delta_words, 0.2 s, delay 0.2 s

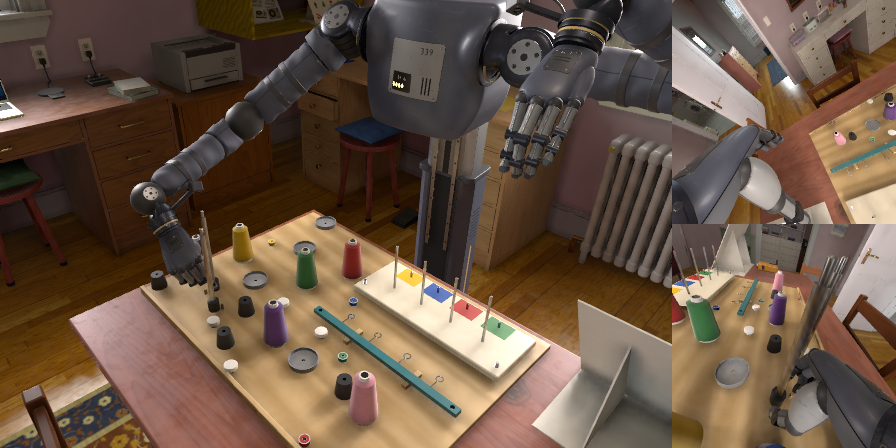R -287 704 923, 38 91 16, 39 0 -92, 21, tips 15 22 124, 15 72 125, 6 44 74, -10 40 66, -21 39 60. L 258 276 641, 0 100 0, 65 0 76, 96, tips 15 12 123, 21 -106 124, 4 -106 125, -13 -107 122, -28 -104 102. Base. Camera 746, 0 52 85, 100 1 0

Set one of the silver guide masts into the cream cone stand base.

R right 3 down 4 away 1 tipaway 0 close 10t500506500i500491500m500500500r500500500l500500500 L right 0 B500500500
